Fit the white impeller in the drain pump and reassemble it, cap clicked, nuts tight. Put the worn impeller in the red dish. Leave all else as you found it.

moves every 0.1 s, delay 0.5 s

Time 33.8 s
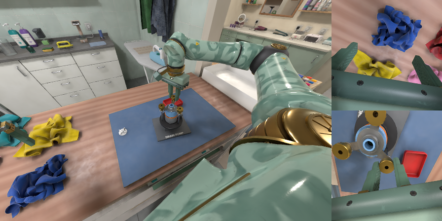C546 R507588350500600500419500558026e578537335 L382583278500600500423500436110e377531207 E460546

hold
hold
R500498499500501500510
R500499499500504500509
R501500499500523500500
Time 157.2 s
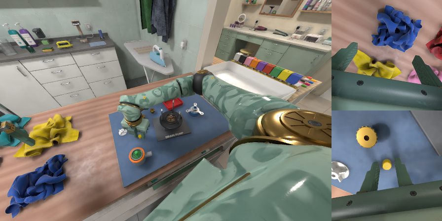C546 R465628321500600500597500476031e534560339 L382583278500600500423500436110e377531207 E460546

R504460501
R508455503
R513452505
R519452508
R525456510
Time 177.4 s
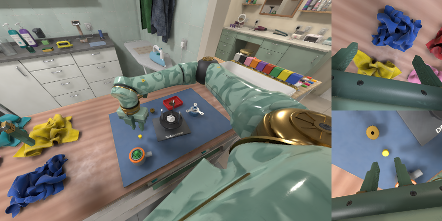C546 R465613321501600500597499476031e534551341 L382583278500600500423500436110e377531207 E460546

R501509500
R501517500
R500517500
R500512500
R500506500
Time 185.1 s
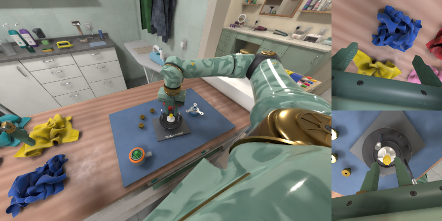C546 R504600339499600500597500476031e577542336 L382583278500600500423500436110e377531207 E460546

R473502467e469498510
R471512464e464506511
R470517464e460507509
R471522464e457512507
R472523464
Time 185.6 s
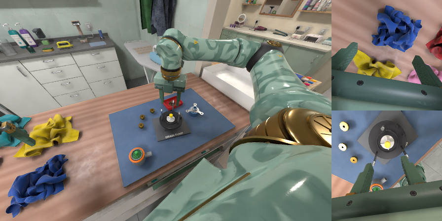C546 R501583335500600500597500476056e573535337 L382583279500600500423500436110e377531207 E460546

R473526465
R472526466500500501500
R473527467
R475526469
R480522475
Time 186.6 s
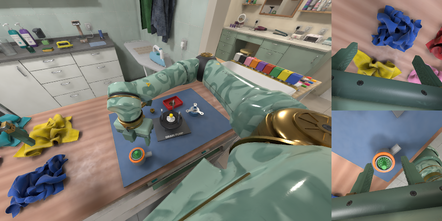C546 R471603298500600500597500476056e530547341 L382583278500600500423500436110e377531207 E460546

R500508500
R500516500
R501518500
R501516500
R500513500
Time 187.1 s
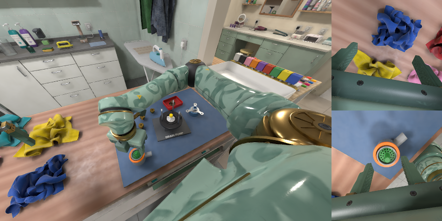C546 R467607294500600500597500476056e524550339 L382583278500600500423500436110e377531207 E460546

R500509500
R501505499
R501503499
hold
R500502500500500500460
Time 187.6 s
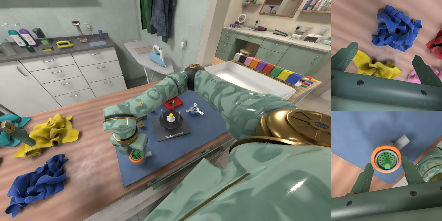C546 R467614294500600500597500476056e524555339 L382583278500600500423500436110e377531207 E460546

R500502500500500500460
R500502500500500500460
R500502500500500500490
R500502500500500500490
R500502500500500500490
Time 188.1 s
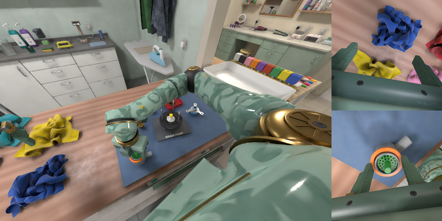C546 R467617294500600500597500476056e524556338 L382583278500600500423500436110e377531207 E460546

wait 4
R501490500
R501477501
R504462504
R507453507
R511451512
R514453517500500499500
R518455522
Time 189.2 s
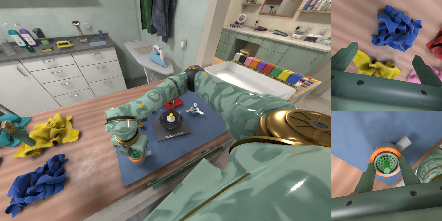C546 R467614294500600500597500476046e525555338 L382583278500600500423500436110e377531207 E460546

R522459525
R525464529
R527468532
R529473535
R531478537
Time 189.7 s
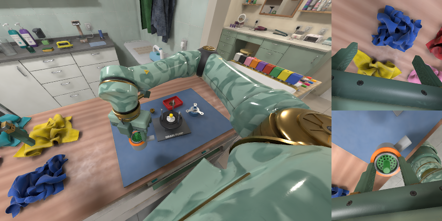C546 R473590300500600500597500476046e531541341 L382583278500600500423500436110e377531207 E460546

R533484539
R533491539
R532501537
R528510533
R519517523
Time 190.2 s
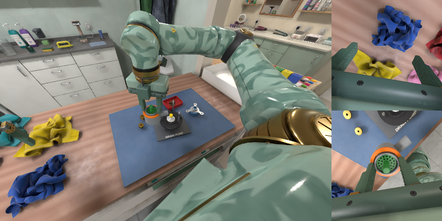C546 R487572317499600500597501476046e552530341 L382583278500600500423500436110e377531207 E460546

R510519512
R504512505
hold
hold
hold
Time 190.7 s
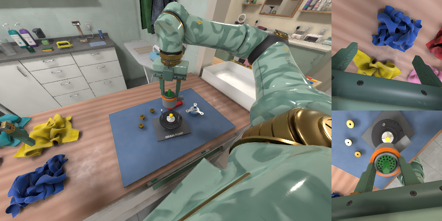C546 R502572336499600500597501476046e573530336 L382583278500600500423500436110e377531207 E460546

R500513499
R500527499
R501536500
R501539500
R500537499
R500531499
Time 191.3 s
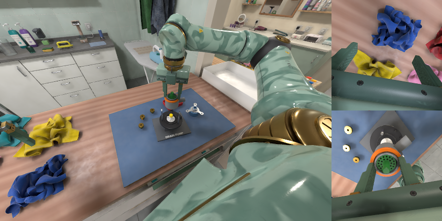C546 R504576339500600500597500476046e576533336 L382583278500600500423500436110e377531207 E460546

R500522499
R501514500
R501506500
R501503499499500500500
hold
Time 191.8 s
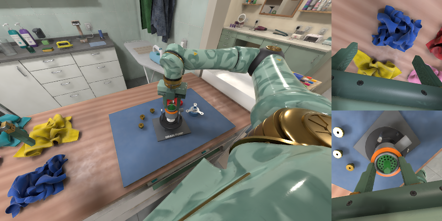C546 R504595339500600500597500476046e577540336 L382583278500600500423500436110e377531207 E460546

hold
R500501499
R501500500499500500510
hold
hold
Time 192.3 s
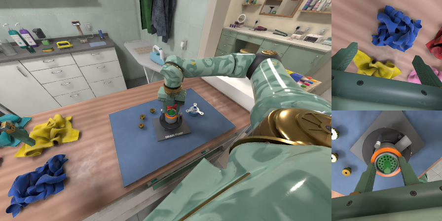C546 R504601339500600500597500476046e577543336 L382583279500600500423500436110e377531207 E460546

R500499499
R500498499
R500489499
R501478500e499490500
R501468500e499486500
R502462501500500500470e500486499
R510465506e508487495
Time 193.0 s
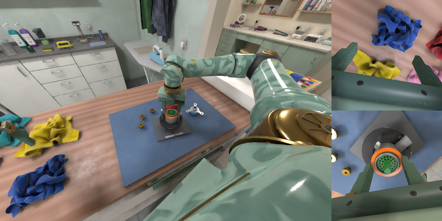C546 R504601338500600499597500476056e577543336 L382583278500600500423500436110e377531207 E460546

R521474513
R532487521
R540499527
R542510528
R542518527
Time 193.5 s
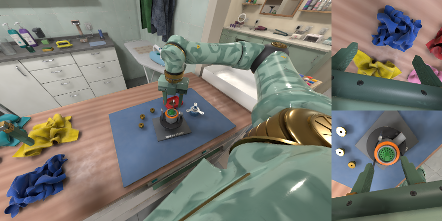C546 R505586339499600500597501476039e578537335 L382583278500600500423500436110e377531207 E460546

R539526525
R535533523
R529539520
R523542515
R514537508
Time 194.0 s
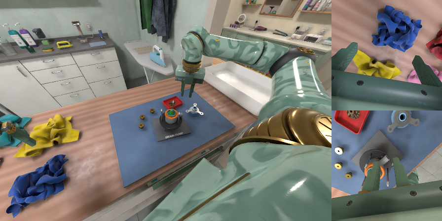C546 R524585352499600499597501476026e591538328 L382584279500600500423500436110e377531207 E460546

R506528503
R502515501
hold
hold
hold
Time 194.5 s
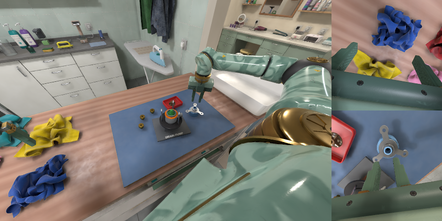C546 R540605363500600499597500476026e599542321 L382584279500600500423500436110e377531207 E460546

R499508499
R499517500
R500517500
R500512500
R500507499
R500503499
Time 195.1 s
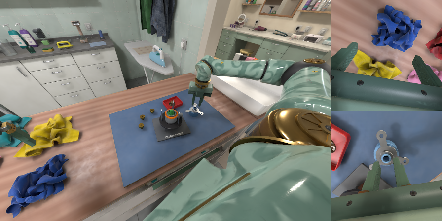C546 R541610363500600500597500476026e599543321 L382584279500600500423500436110e377531207 E460546

hold
hold
R501502500500500500474
hold
hold
